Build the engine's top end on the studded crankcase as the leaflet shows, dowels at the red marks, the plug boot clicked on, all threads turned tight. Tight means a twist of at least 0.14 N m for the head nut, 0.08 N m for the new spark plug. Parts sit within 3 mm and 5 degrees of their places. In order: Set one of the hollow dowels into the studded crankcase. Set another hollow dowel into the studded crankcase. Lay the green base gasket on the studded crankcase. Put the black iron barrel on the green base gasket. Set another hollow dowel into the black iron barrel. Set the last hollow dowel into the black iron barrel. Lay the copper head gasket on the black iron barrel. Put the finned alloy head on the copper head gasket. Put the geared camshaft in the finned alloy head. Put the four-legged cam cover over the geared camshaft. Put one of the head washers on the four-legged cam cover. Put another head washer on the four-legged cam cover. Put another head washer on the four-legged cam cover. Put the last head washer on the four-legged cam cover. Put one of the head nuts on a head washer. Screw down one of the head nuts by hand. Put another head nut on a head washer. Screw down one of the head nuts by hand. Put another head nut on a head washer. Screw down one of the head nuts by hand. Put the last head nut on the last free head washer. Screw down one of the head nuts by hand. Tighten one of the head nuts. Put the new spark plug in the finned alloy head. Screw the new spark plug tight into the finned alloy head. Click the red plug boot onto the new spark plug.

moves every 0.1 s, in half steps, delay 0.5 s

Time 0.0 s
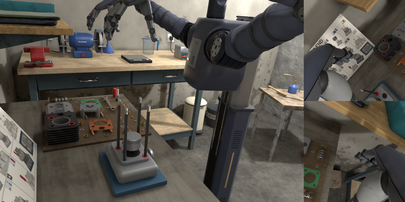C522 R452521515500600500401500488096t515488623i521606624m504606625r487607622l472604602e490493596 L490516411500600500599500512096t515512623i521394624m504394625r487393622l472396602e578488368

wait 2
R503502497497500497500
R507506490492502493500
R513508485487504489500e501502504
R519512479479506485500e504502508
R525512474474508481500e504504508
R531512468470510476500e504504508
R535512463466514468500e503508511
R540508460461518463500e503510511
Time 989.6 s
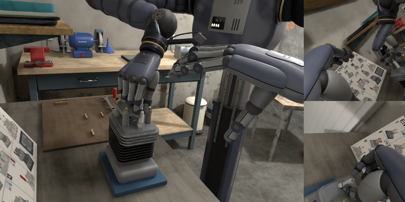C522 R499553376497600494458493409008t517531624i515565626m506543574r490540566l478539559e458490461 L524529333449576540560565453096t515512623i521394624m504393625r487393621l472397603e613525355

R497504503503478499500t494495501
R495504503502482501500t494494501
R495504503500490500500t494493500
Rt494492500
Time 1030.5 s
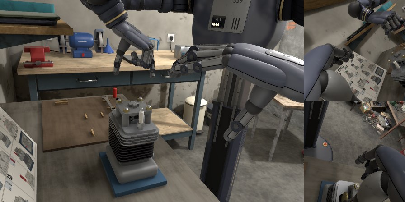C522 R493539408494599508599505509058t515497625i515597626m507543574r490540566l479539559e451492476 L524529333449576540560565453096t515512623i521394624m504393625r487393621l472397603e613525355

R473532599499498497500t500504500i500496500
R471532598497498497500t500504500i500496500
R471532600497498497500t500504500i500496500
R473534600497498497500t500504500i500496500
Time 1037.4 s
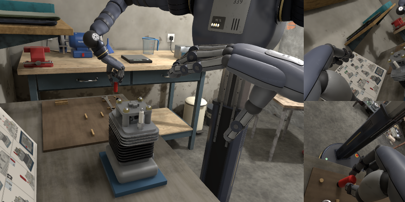C522 R466580512500600500599500512004t515534624i518561626m507545562r490543556l478542551e471484559 L524529334449576540560565453096t515512623i521394624m504393625r487393621l472397603e613525355

R525456407500494500500
R525456407500494500500e459512429
R525456407500496500500
R523458407500496500500
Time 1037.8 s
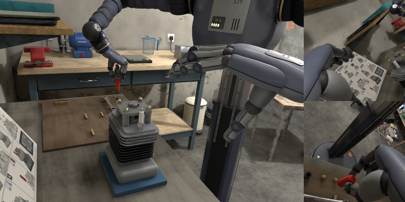C522 R471570492499600500599501514004t518534624i518561626m507545562r490543556l478542551e465488553 L524529334449576540560565453096t515512623i521394624m504393625r487393621l472397603e613525355

R525460407498496499500
R525460405498496499500
R524462405
R524464405e486492403
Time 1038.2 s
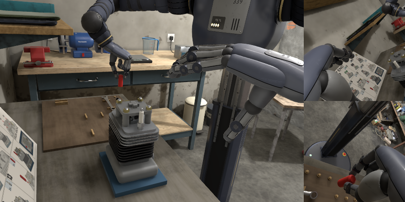C522 R476560472500600500598500518004t518534624i518561626m507545562r490543556l478542551e456492539 L523529334449576540560565453096t515512623i521394624m504393625r487393621l472397603e613525355

R524464403
R526466403
R526470403498502499500
R524474403t502521492
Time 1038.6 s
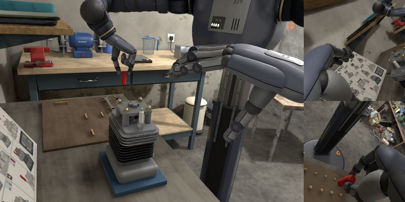C522 R481551451500600500598500521004t518534624i518561626m507545562r490543556l478542551e449494519 L524529334449576540560565453096t515512623i521394624m504393625r487393621l472397603e613525355

R525476401
R525480401e527488401
R525486399499498502500e535486402
R525490399499496502500e543490402
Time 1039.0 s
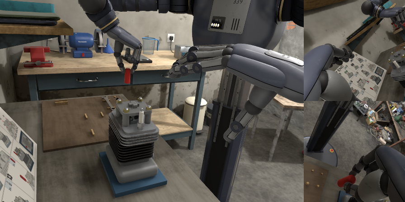C522 R486543430500600500598500521004t518534624i518561626m507545562r490543556l478542551e447493497 L524529334449576540560565453096t515512623i521394624m504393625r487393621l472397603e613525355

R525492401e551494405
R524494405498498499500e556492409
R519496418498498499500
R515502438497498501500
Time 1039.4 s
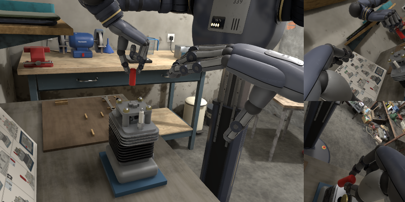C522 R491538411501600500598499521004t518534624i518561626m507545562r490543556l478542551e451492475 L523529334449576540560564453096t515512623i521394624m504393625r487393621l472397603e613525355

R508512463497498501500
R503522484
R499516496
hold
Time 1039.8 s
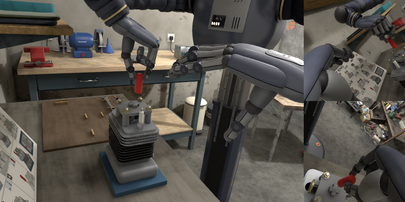C522 R497536386501600501597499523004t518534624i518561626m507545562r490543556l478542551e462490454 L524529333449576540560565453096t515512623i521394624m504393625r487393621l472397603e613525355

hold
hold
R501506498498500499500
R499512496497500497500
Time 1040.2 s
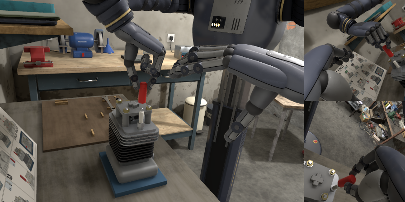C522 R499537377500600500597500524004t518534624i518561626m507545562r490543556l478542551e470491444 L524529333449576540560565453096t515512623i521394624m504393625r487393621l472397603e613525355

R499516497
R500516500
R500516500
R500516500
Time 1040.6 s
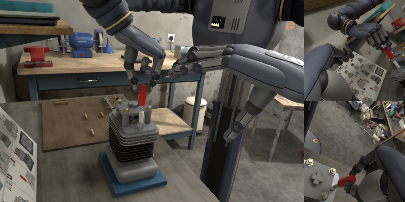C522 R499539376500600500597500524004t518534624i518561626m507545562r490543556l478542551e470491444 L524529334449576540560565453096t515512623i521394624m504393625r487393621l472397603e613525355

R502518501
R500520500
R499522502
R499520502
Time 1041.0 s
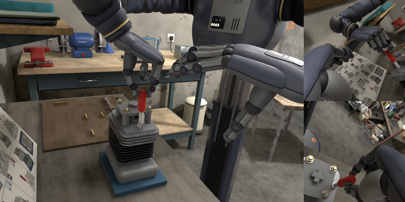C522 R499542376502600499597499524004t518534624i518561626m507545562r490543556l478542551e470493444 L523529334449576540560565453096t515512623i521394624m504393625r487393621l472397603e613525355

R499512502
R500504500
hold
hold
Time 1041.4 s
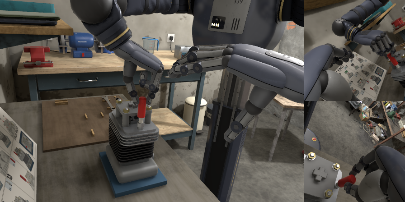C522 R499546376502600498597499524004t518534624i518561626m507545562r490543556l478542551e471495444 L524529334449576540560565453096t515512623i521394624m504393625r487393621l472397603e613525355

R500504500t503524491i503475489m500500501
R500510500t504534484i505466482
R500512500t504535482i507465481e500496500
R500514500t504535482
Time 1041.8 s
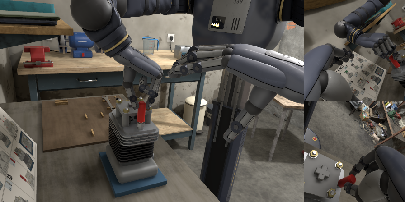C522 R499549376502600499597499524004t518534624i518561626m507545562r490543556l478542551e471497444 L524529334449576540560565453096t515512623i521394624m504393625r487393621l472397603e613525355

R500518500
R500520500
R500520500
Rt503534483
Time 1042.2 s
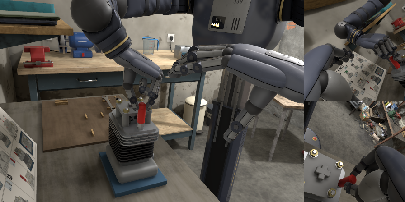C522 R499550376502600498597499524003t518535624i516560625m507545563r490543556l478542551e471497444 L524529334449576540560565453096t515512623i521394624m504393625r487393621l472397603e613525355

Rt501535483
hold
hold
R500510500
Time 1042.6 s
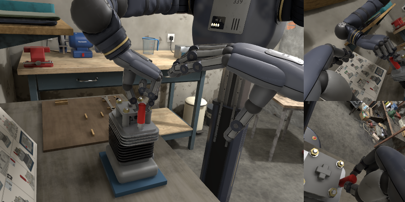C522 R499550376502600498597499524002t518535624i515561625m507545563r490543556l478542551e471497444 L524529334449576540560565453096t515512623i521394624m504393625r487393621l472397603e613525355

R501504498
R501500498
R500496500
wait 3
R502496501
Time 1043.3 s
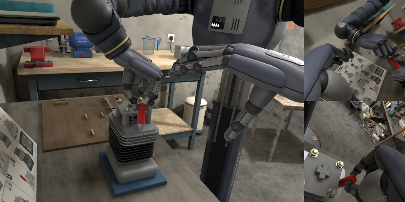C522 R499550376501600498597499524003t518535624i515561625m507545563r490543556l478542551e471497444 L524529334449576540560565453096t515512623i521394624m504393625r487393621l472397603e613525355

R500494500
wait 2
Rt501528488i505472487
Rt500510497i501490497
Rt500499500i500501500
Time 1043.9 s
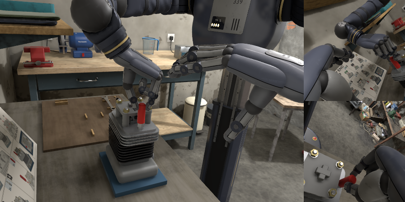C522 R499550376501600499597499524003t518535624i515561625m507545563r490543556l478542551e471497444 L524529334449576540560565453096t515512623i521394624m504393625r487393621l472397603e613525355

Rt500498500i499502500
R502496501t500497500i500503500
Rt500496500i500503500
Rt499491500i500507500m500499505r500498504l500498504
R500502500t498493500i500504500m500500504l500499503
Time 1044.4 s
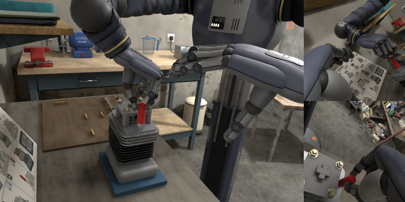C522 R499550376502600499597499524004t518535624i516561626m507545563r490543556l478542551e471496444 L524529333449576540560565453096t515512623i521394624m504393625r487393621l472397603e613525355

Rm500500505r500498507l501498506
Rm499501504r500500504l500500503
Rt499500500m500498505r500500504l500500503
Rm500498504l500500502
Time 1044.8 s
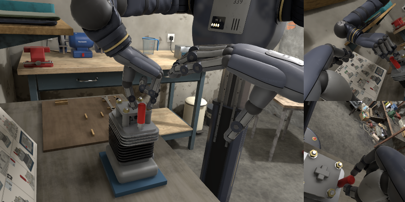C522 R499549376502600498597499524010t518530624i515566626m507545563r490543556l478542551e471496444 L524529334449576540560565453096t515512623i521394624m504393625r487393621l472397603e613525355

Rm500499504r500500502
hold
Rr500499501l501500501
R500496500r500499501
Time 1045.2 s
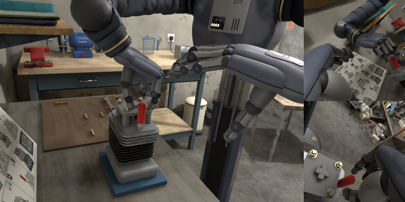C522 R499549376502600498597499524018t516524624i515569626m506545570r490541563l478540556e471496444 L524529334449576540560565453096t515512623i521394624m504393625r487393621l472397603e613525355

R500480500l500499501
R499462502t500499500i500501500l500499501
R502452507
R505448512t500497500i500503500
R506452521t500496500i500503500
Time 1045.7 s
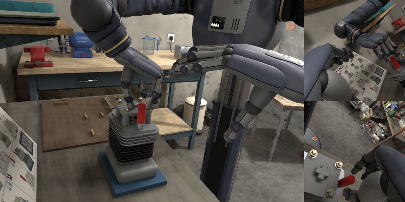C522 R499549376502600498597499524017t515524624i515569626m506543574r490541565l478540558e471496444 L524529334449576540560565453096t515512623i521394624m504393625r487393621l472397603e613525355

R508460530t500497500
R510468537t500495500i500505500e473484531
R513474540t500497500i500503500e474482530
R515480540t500494500i500506500
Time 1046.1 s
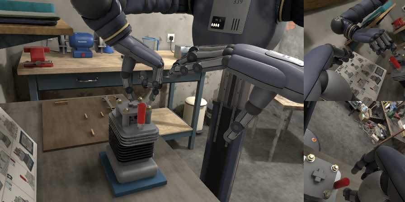C522 R499542376502600498597499524018t515524624i515570626m506543574r490540566l479539560e470493445 L524529333449576540560565453096t515512623i521394624m504393625r487393621l472397603e613525355

R516482543t500498500i500502500
R519482546t500494500i500506500
R521484548t500497500i500503500
R520486544t500494500i500505500
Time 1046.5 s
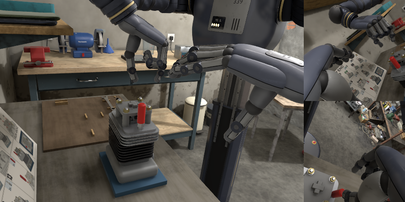C522 R501534381501600498597499524023t515520624i515573626m506544575r490540566l479539560e465489450 L524529333449576540560565453096t515512623i521394624m504393625r487393621l472397603e613525355

R516488536
R508494521
hold
hold
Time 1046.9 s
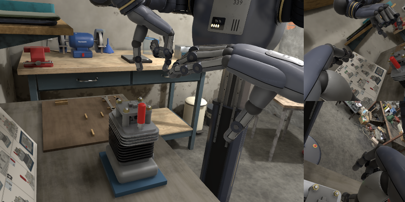C522 R505529391501600498597499524031t515515624i515579626m506544575r490540566l479539560e460488457 L524529333449576540560565453096t515512623i521394624m504393625r487393621l472397603e613526355

hold
hold
hold
hold
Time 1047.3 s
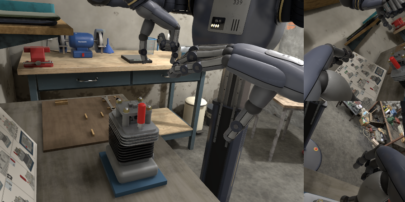C522 R508527399501600498597499524039t515510624i515584626m506544575r490540566l479539560e457487462 L524529334449576540560565453096t515512623i521394624m504393625r487393621l472397603e613526355

hold
hold
hold
hold
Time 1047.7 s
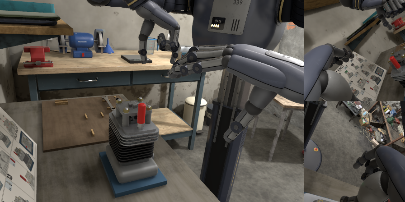C522 R508527399502600499597499524039t515509624i515584626m506544575r490540566l479539560e457488462 L524529334449576540560565453096t515512623i521394624m504393625r487393621l472397603e613526355

hold
hold
hold
hold
